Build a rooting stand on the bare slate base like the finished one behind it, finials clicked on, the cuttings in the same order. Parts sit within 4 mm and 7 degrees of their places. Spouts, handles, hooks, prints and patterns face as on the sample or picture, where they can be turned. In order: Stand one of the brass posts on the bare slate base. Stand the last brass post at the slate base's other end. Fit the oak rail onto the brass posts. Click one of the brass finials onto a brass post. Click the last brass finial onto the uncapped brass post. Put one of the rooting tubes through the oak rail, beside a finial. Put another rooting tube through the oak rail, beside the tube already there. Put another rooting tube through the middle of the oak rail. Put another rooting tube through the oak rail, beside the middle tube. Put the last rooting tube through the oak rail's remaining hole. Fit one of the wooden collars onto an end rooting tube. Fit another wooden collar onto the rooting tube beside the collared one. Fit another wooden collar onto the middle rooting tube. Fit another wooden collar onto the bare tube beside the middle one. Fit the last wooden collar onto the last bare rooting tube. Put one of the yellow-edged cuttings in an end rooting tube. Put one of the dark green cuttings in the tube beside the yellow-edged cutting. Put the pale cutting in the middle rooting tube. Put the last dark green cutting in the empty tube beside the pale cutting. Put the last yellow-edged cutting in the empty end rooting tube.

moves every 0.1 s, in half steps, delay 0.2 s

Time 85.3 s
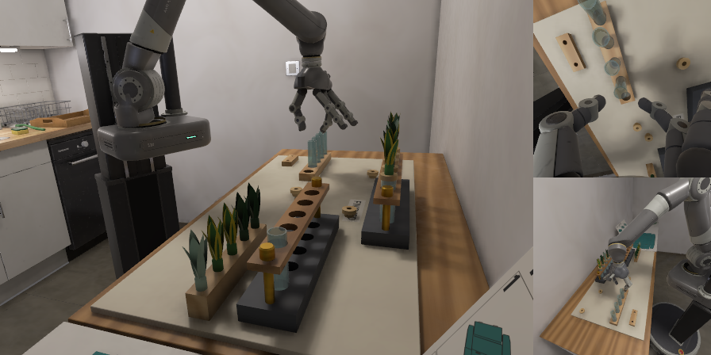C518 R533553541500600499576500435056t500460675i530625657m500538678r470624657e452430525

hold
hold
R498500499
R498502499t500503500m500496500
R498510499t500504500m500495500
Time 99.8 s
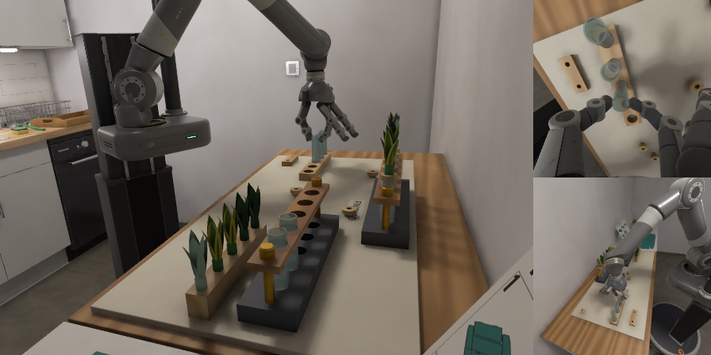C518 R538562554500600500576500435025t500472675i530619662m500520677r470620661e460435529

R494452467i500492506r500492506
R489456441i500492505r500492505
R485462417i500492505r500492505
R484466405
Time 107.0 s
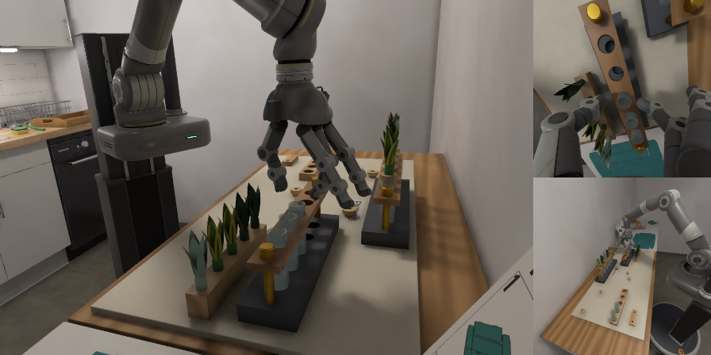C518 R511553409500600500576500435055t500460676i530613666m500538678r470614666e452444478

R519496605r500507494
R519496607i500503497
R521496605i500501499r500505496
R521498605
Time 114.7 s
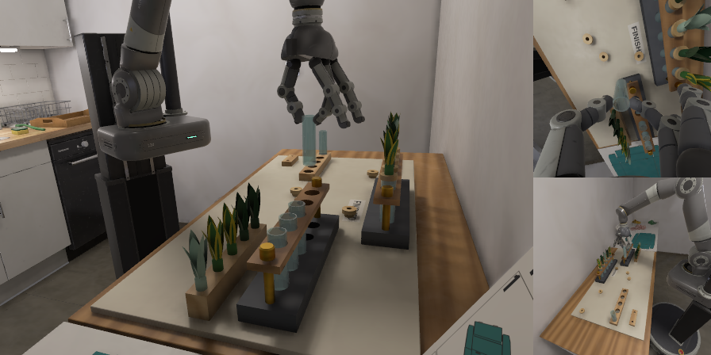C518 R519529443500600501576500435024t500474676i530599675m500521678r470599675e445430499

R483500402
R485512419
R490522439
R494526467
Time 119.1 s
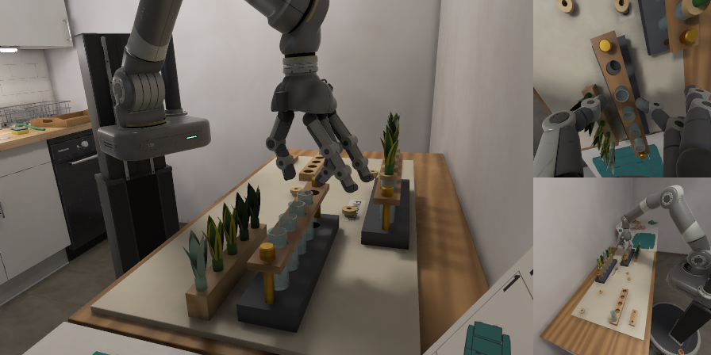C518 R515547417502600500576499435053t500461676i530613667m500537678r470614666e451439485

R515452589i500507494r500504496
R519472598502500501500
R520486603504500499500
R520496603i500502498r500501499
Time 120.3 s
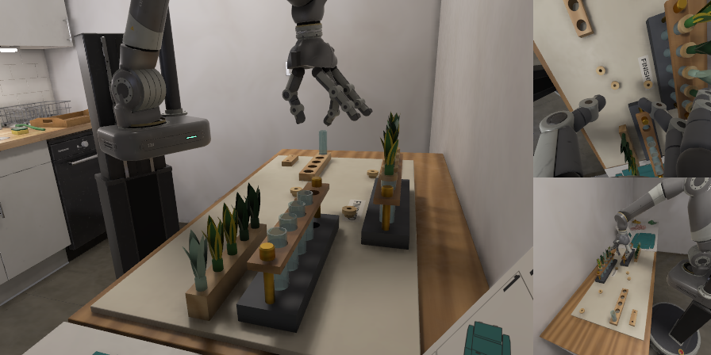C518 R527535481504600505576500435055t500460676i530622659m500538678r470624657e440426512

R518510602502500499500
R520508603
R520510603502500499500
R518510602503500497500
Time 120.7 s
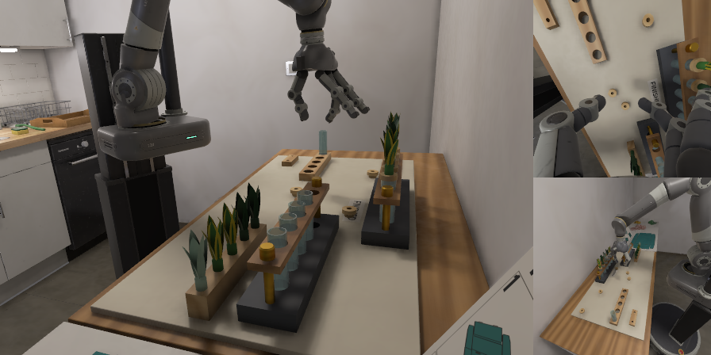C518 R532537501505600505576499435055t500460676i530622659m500538678r470624657e441425516

R518510602
R520510603502500499500
R520510603504500499500
R520510603
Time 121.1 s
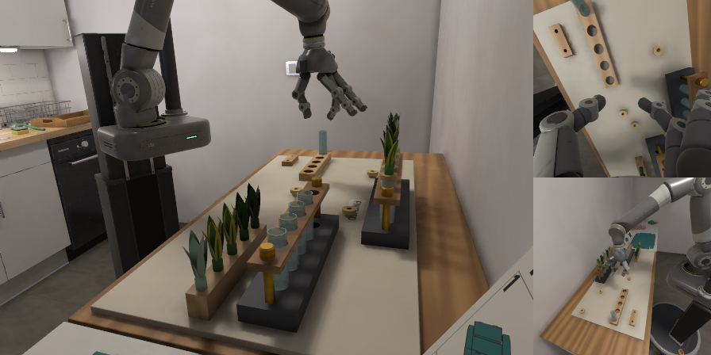C518 R537540527507600506576499435055t500460676i530622659m500538678r470624657e445426522

R518510602503498497500
R517512604
R520514603502500499500
R519518598502500499500
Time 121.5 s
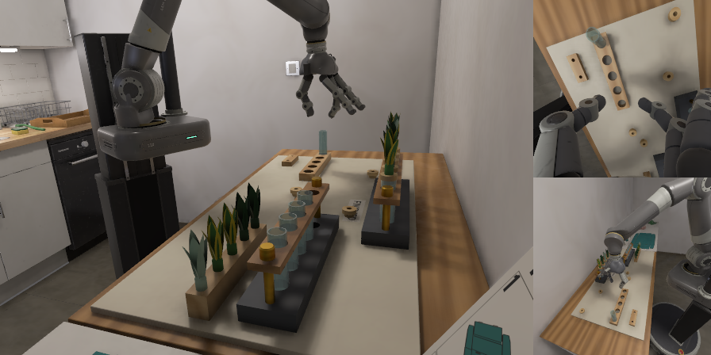C518 R541542551507599508576500435055t500460676i530622659m500538678r470624657e451429528

R518522594503500497500
R514526580e527520536
R510528561
R507528537502500499500
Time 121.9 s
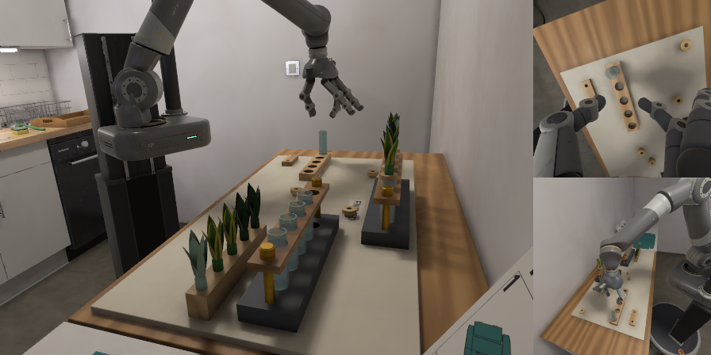C518 R546547572508599510576500435055t500460676i530622659m500538678r470624657e458434535

R504524516
R501516504
R500510500
hold
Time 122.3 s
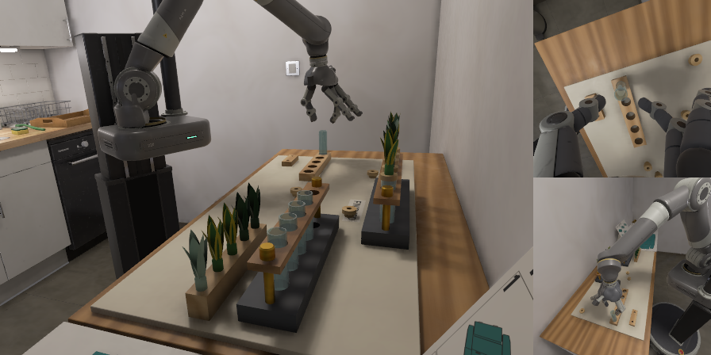C518 R547553580509599510576500435055t500460676i530622659m500538678r470624657e462437538

hold
hold
hold
R498510499t500504500i500503498m500496500
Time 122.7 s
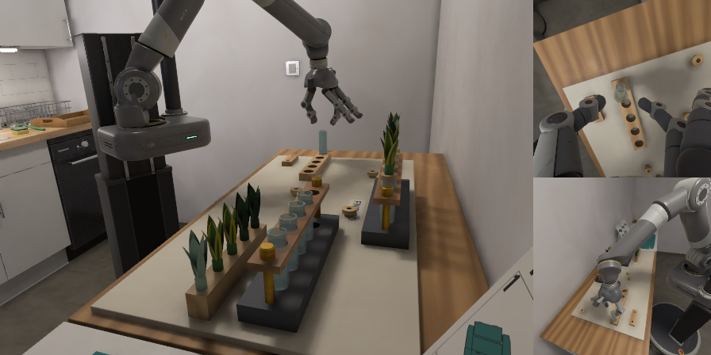C518 R547554580509599511576500435055t500460676i530622659m500538678r470624657e462437538

R496522499t500505500m500495500
R496530499m500495500
R498530499t500505500m500495500
R500528500t500505500m500495500
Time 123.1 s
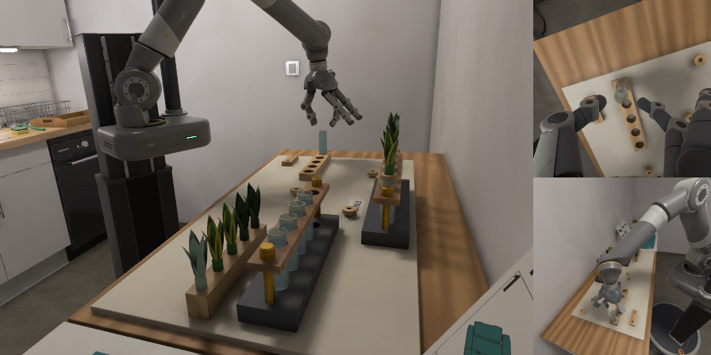C518 R547557579509599510576500435049t500463676i530624658m500535678r470624657e463438538

R500524500t500505500m500495500
R498516499t500505500m500495500
R501508498t500505500m500495500
Rt500505500m500495500
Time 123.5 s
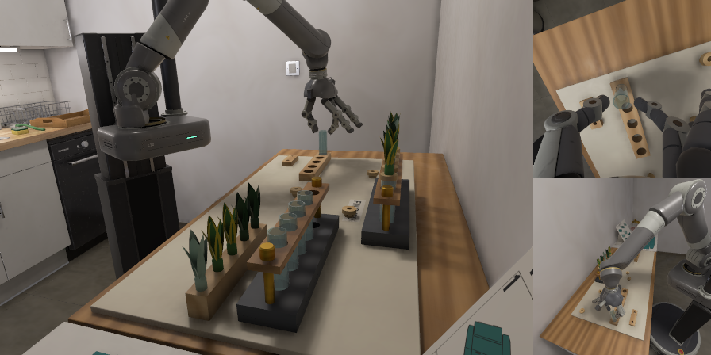C518 R547563580509599510576500435038t500468676i530625657m500529678r470624657e466440539

R500500500t500505500m500495500
Rt500505500m500495500
Rt500505500m500495500
Rt500503499i500499501m500494498r500499501
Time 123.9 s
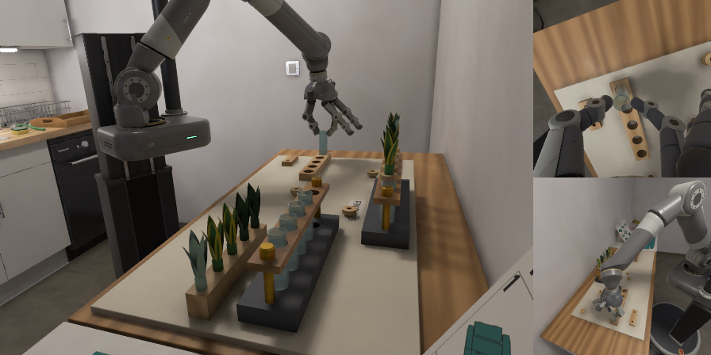C518 R547564579509599511576500435028t500473676i530625657m500524678r470624657e466440539

Rt500507497i500493506m500487495r500495504
R500498500t500510496m500481493r500493506
R500486500i500492506m500483493r500492506
R499470498t500511497i500492506m500482494r500492506
R499458498i500492506r500492506
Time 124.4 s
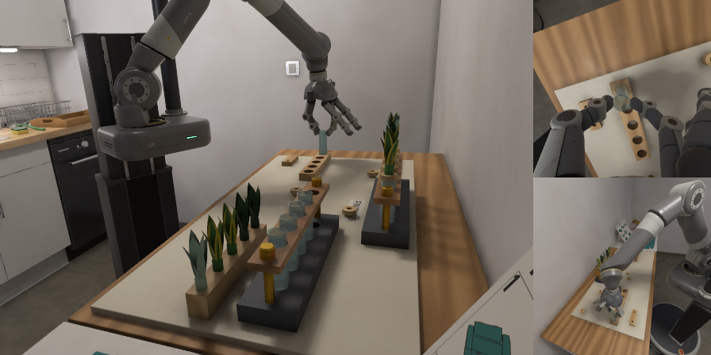C518 R547563580509599510576500435024t500474675i530619662m500522678r470619661e465439539

R498452491i500492505r500492505
R494454469t500511496i500492505r500492505
R490458444i500492505r500492505
R486462420i500492505r500492505
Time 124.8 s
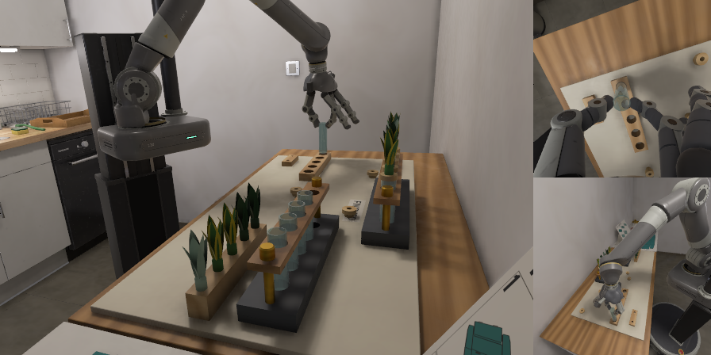C518 R547554578509599511576500435024t500474676i530609668m500522678r470610668e460435536

R484468407i500492505r500492504
R481476402i500493504r500491504
R482480400
R482482398
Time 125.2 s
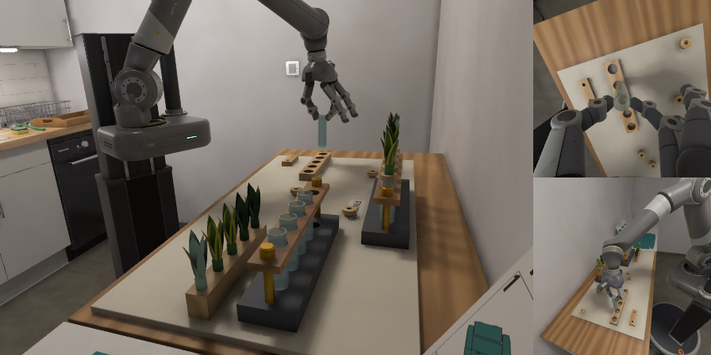C518 R543546559509599511576500435024t500475675i530600674m500522678r470600673e452430528

R482482398
R482482400
R482484400
R482486398
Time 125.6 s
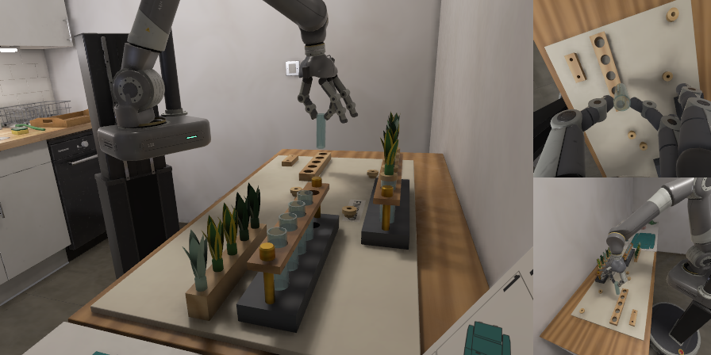C518 R539542537509599511576500435024t500475675i530597676m500522678r470595675e445426522

R482484398
R482484400
R482486400
R482484398
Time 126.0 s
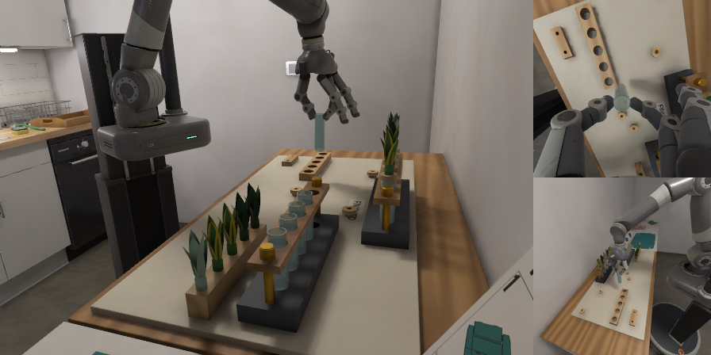C518 R535538514509599511576500435024t500475675i530597676m500522678r470595675e440425517

R484484398
R482484398
R482486398
R482484400
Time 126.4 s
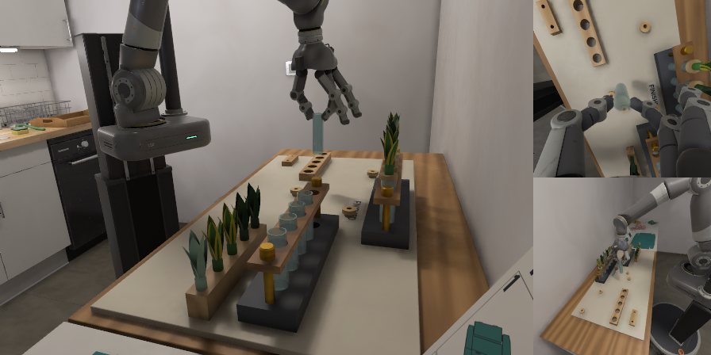C518 R530535491509599511576500435024t500475675i530597676m500522678r470595675e439425512

R482484400
R482484400
R482486398
R482490398
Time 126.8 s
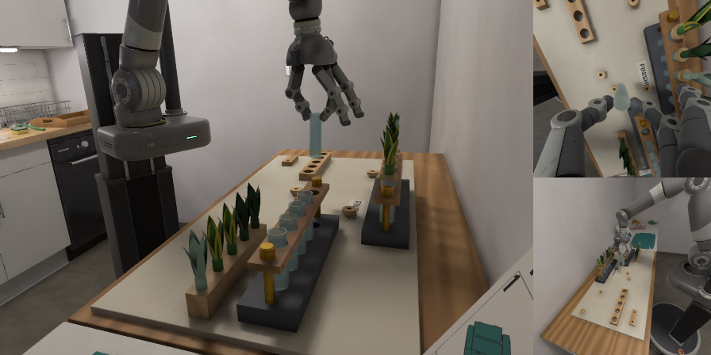C518 R527532471509599511576500435024t500475675i530597676m500522678r470595675e440426507

R482490398
R482494400
R484500405
R486508420
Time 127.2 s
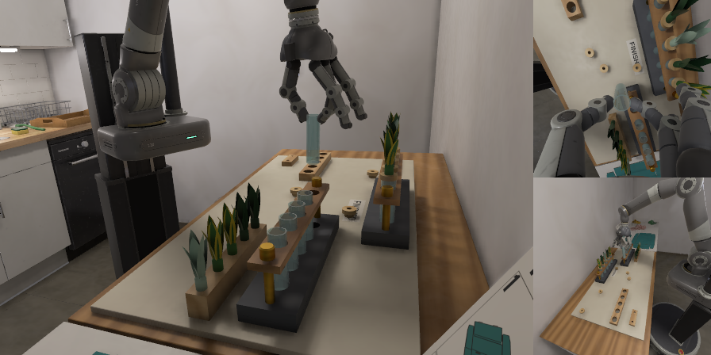C518 R522529445509599511576500435024t500475675i530597676m500522678r470595675e443430496

R488514437
R491520462
R498522485
R501516496
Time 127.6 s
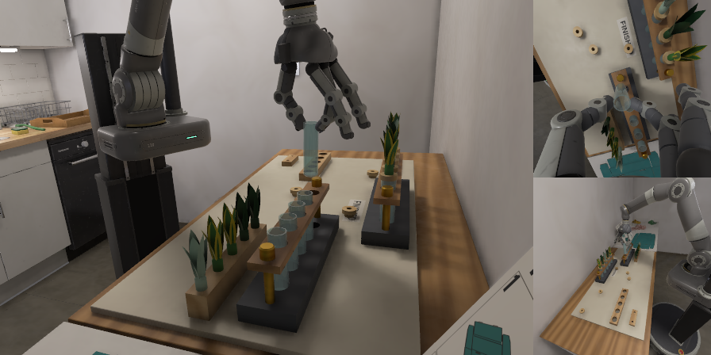C518 R519531429509599511576500435024t500475675i530597676m500522678r470595675e446435488

R500510500
hold
hold
hold
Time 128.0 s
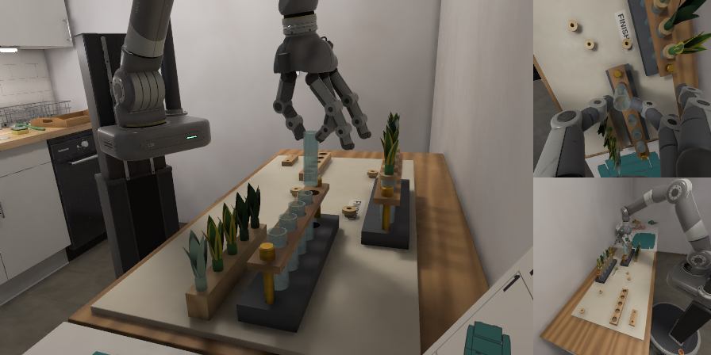C518 R518535428509599511576500435024t500475675i530597676m500522678r470595675e447435488

hold
R500502500499500498500
R499506498497500495500
R498512499497500495500
R500518500
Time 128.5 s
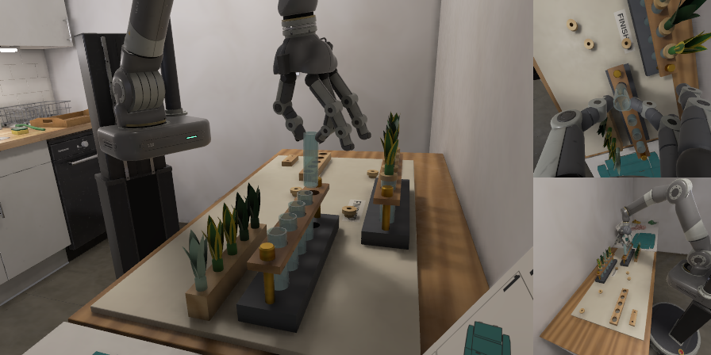C518 R519535428510599510576499435024t500475675i530597676m500522678r470595675e446435488

R500516500
R500516500
R500522500
R500530500
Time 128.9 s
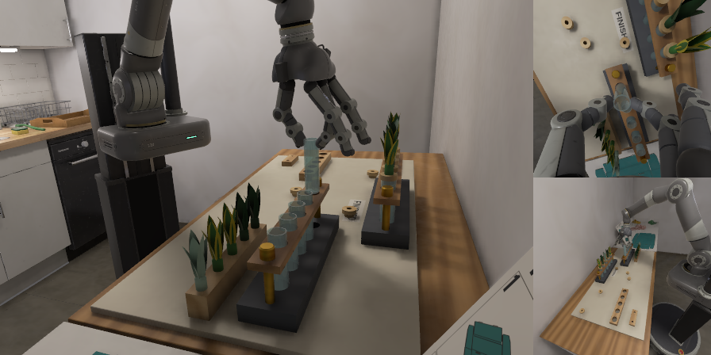C518 R519539428512599509576497435024t500475675i530597676m500522678r470595675e446435488

R500538500
R500544500
R498546499
R498544499
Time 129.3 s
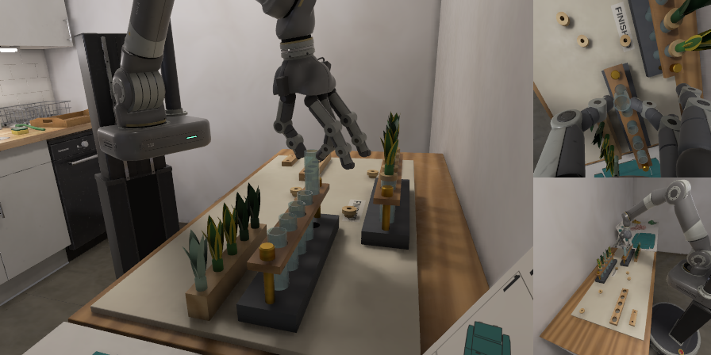C518 R519545428512599509576497435024t500475675i530597676m500522678r470595675e447437486

R500534500
R499526502
R500520500e510506501
R500518500
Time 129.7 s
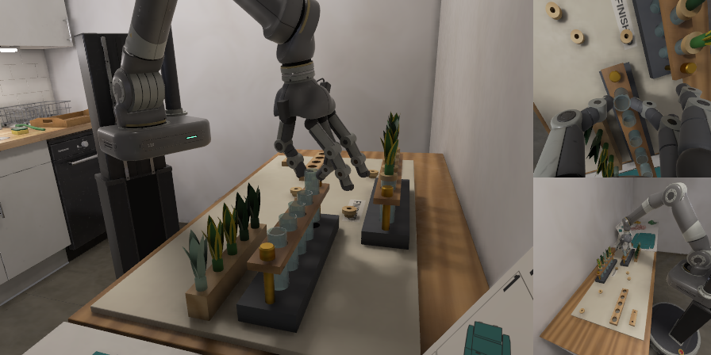C518 R519554428512599509576497435024t500475675i530597676m500522678r470595675e450439484

R500516500
R500514500
R500512500
R500510500
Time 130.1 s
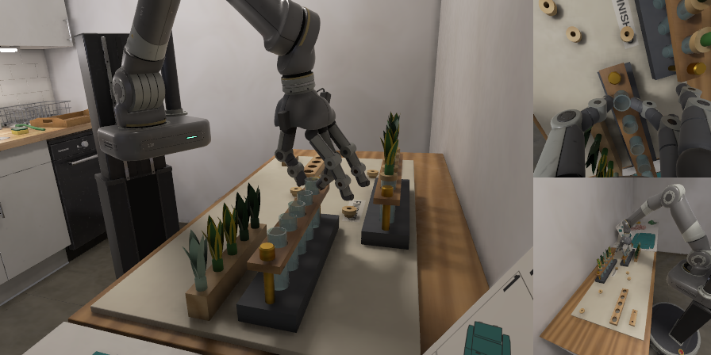C518 R519559428512599509576497435024t500475675i530597676m500522678r470595675e452441483

R500506500
hold
hold
Rt500505499m500491497
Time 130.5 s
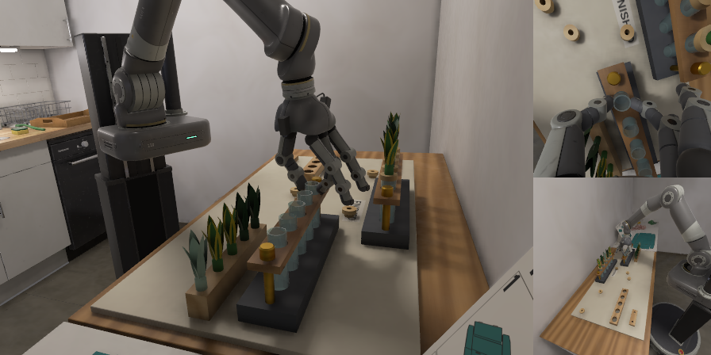C518 R519561428512599509576497435024t500475675i530597676m500522678r470595675e452441483

R500500500t500500501m500499500
Rt500498500m500501500
R500496500t500497500m500503500
R499484502t500496500m500503500
R499466502t500492500i500508496m500509500r500508496
R499442502t500486500i500516491m500515500r500518490
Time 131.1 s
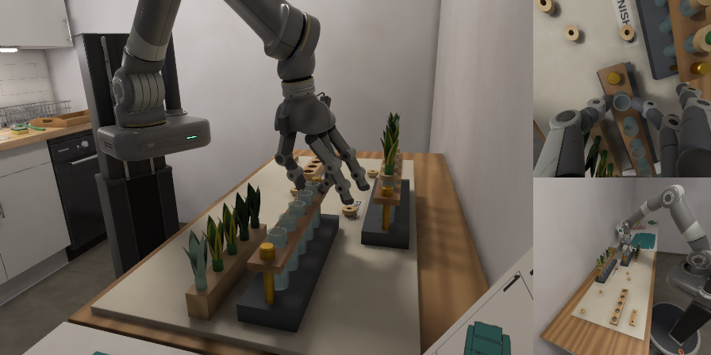C518 R519559428512599509576497435030t500472676i530597676m500525678r470595675e452441483

R503422505502500501500i500520487r500518490
R508408515i500516488r500519488
R516404527502500499500i500510492r500513490
R525408544i500508493r500509493
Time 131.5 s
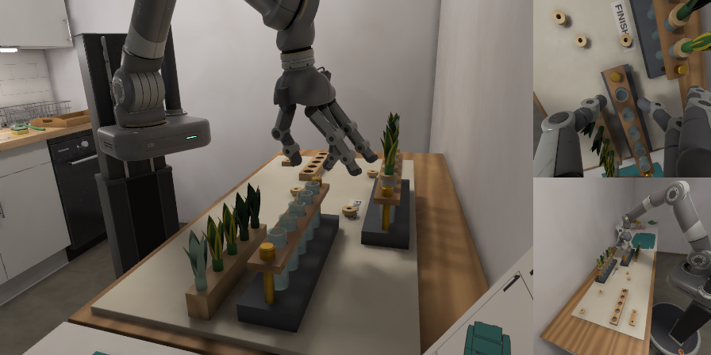C518 R519543429512599509576497435056t500459676i530614666m500539679r470614665e448436488

R536420557i500508493r500505496
R545440570504500501500i500508493
R550456582i500507494r500501499
R551474586i500505496
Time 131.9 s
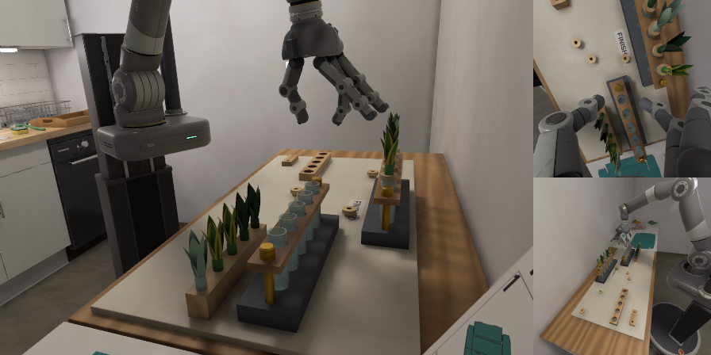C518 R527525442513599511576497435059t500458676i530619662m500540678r470624657e445432495

R554486591502500499500i500502498
R556498592i500501499r500501499
R557506590
R556508592502498499500
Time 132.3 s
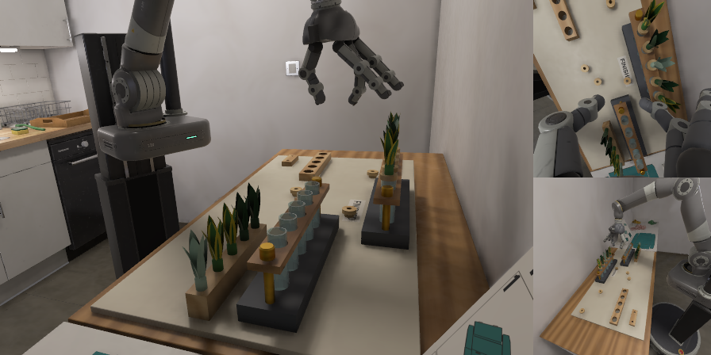C518 R539521462513598512576498435059t500458676i530624658m500540678r470624657e447431502

R556508592
R556506592502500499500
R556508592
R554508591502500499500
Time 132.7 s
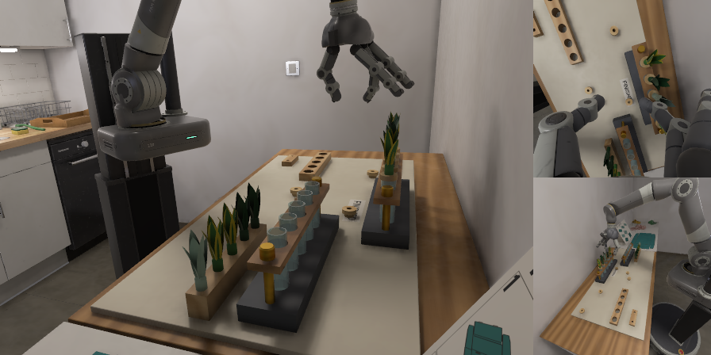C518 R552523482513598513576499435059t500458676i530625657m500540678r470624657e453432506

R554506591503500497500
R554508591
R554508591
R556508592502500499500
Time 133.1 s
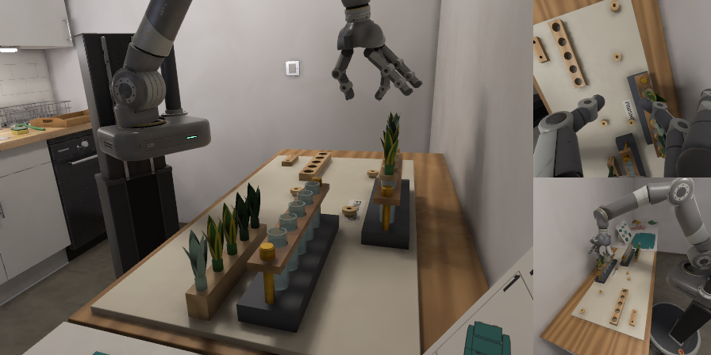C518 R565525503514598515576499435059t500458676i530625657m500540678r470624657e461436511

R556510592
R555518589503500497500
R553526587
R552536584
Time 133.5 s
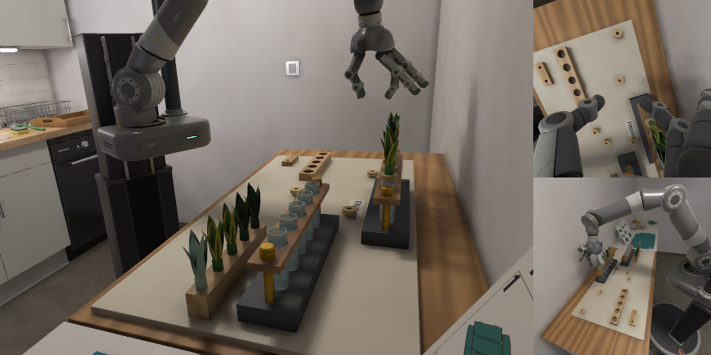C518 R576527521514598516576499435059t500458676i530625657m500540678r470624657e468441516

R551548580502500499500
R547560573
R544570566503500497500
R540578558
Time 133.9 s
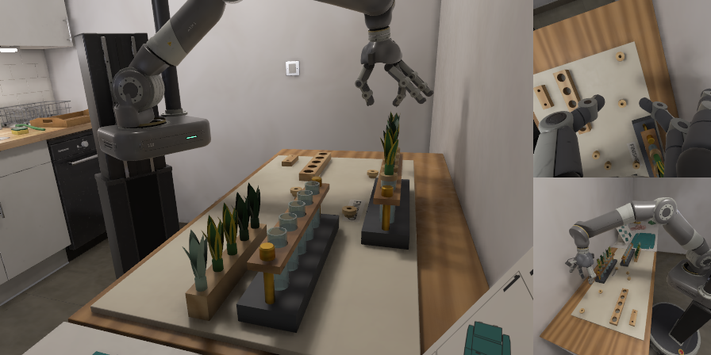C518 R589538541514597517576500435059t500458676i530625657m500540678r470624657e482454524

R534586551
R530592543503500497500
R528592534
R520582524
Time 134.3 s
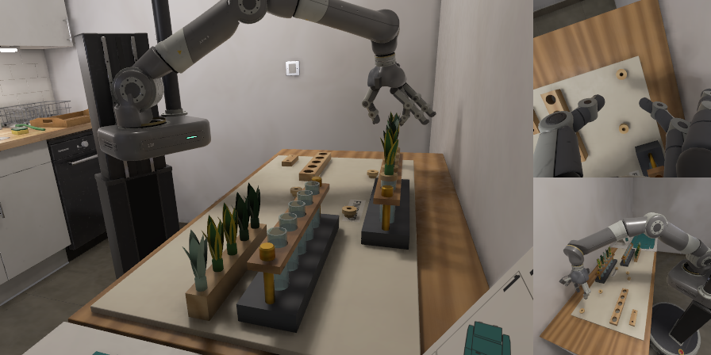C518 R597557554515597518576500435059t500458676i530625657m500540678r470624657e491467529

R514570516
R509550511
R507532506503500497500
R503518503
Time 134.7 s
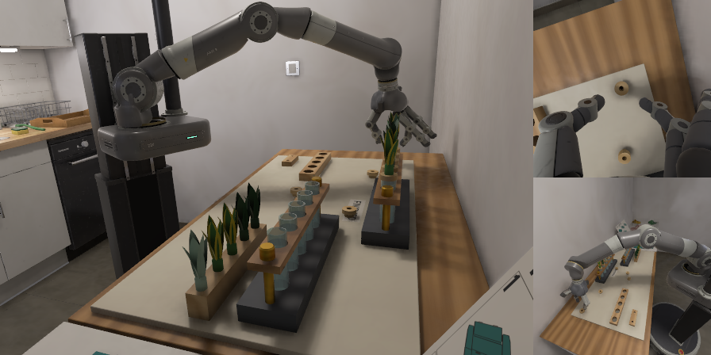C518 R601573558516597519576500435059t500458676i530625657m500540678r470624657e496478532

R500510500
R500504500
hold
hold
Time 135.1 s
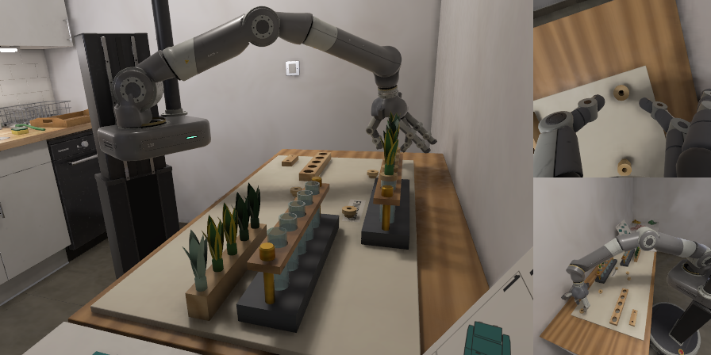C518 R602576559517596520576500435059t500458676i530625657m500540678r470624657e497479531

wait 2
R501510502t500505500m500494500
R503522505498500501500
R503530505t500505500
R505530505t500505500m500494500
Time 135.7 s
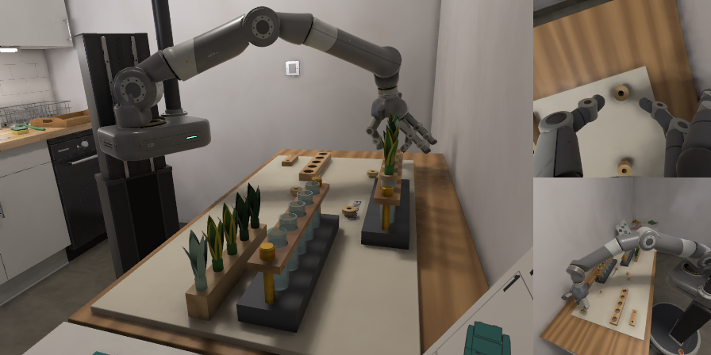C518 R602577559517597520576500435055t500459676i530625657m500538679r470624657e498481532

R503526505t500505500m500494500
R503522505t500505500m500494500
R503516503t500505500m500494500
R502510501t500505500m500494500
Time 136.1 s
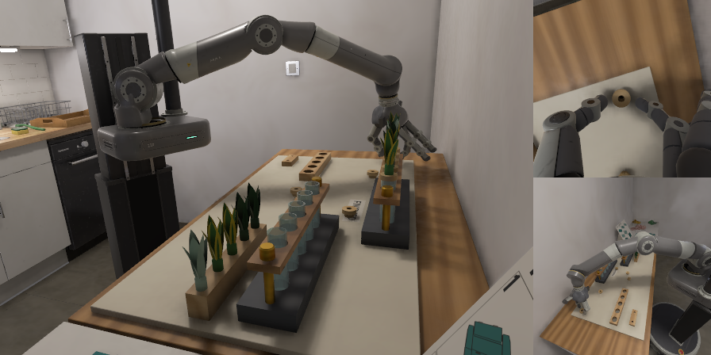C518 R603584560516597519576500435043t500465676i530625657m500531678r470624657e499485533

R500502500t500505500m500494500
Rt500505500m500494500
Rt500505500m500494500
Rt500503499m500494498
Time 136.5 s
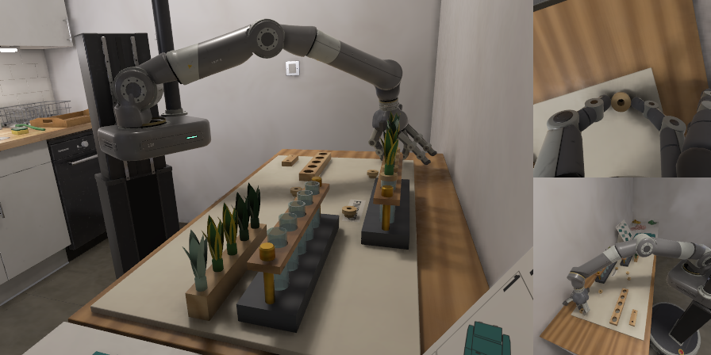C518 R603586561516597519576500435031t500470676i530625657m500524679r470624657e499486533

Rt500510497i500496503m500482493r500495505
Rt500518493i500493506m500471487r500493506
R500496500t500521492i500493506m500469485r500493506
R497484497t500522492i500492506m500469486r500490508
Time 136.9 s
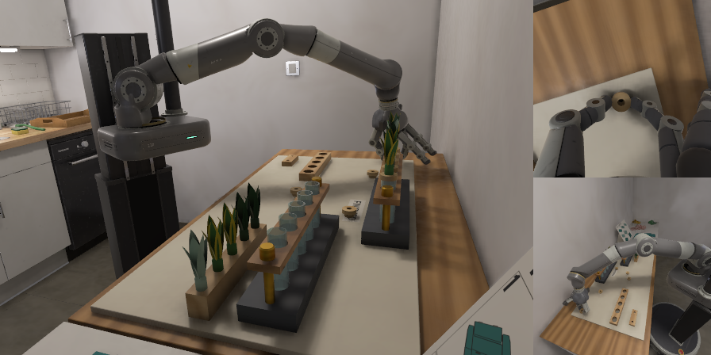C518 R603586561516597519576500435027t500472676i530624658m500522678r470624657e499486533

R494464492i500492506r500493505
R488442484499498502500i500492506r500495503
R485426479498498501500t500520493i500492505
R480414474498498501500i500492505r500501499
